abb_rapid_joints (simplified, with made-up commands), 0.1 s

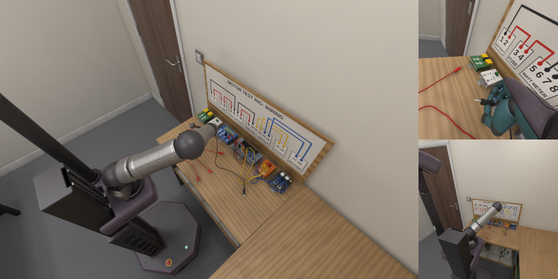R joints 34 63 46 97 -27 11 -24, 578 105 912, -11 15 -98, 80 60 0, 1, tips 18 35 106, 18 58 107, 6 44 63, -10 43 56, -22 41 51. Torso joints 778. Base. Camera 174 -523 1862, 33 50 -80, 78 -62 -7
MoveAbsJ [33.7,63.5,45.8,97.0,-26.9,11.4,-23.6], v10, fine, tool0;
g_MoveTo 1.3;
Set_thumb [17.9,35.1,105.6];
Set_index [18.4,58.3,107.4];
Set_middle [6.3,44.5,63.1];
Set_ring [-10.2,42.6,56.3];
Set_little [-22.1,41.3,51.4];
Set_torso [777.8];
Set_base [0.0,0.0,0.0];

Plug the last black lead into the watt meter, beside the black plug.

MoveAbsJ [17.1,46.7,28.2,102.5,-28.6,1.5,-17.9], v800, fine, tool0;
g_MoveTo 0.0;
Set_thumb [18.9,44.8,100.9];
Set_index [20.4,47.3,101.5];
Set_middle [6.3,44.5,62.7];
Set_ring [-10.3,42.7,55.9];
Set_little [-21.5,41.5,51.9];
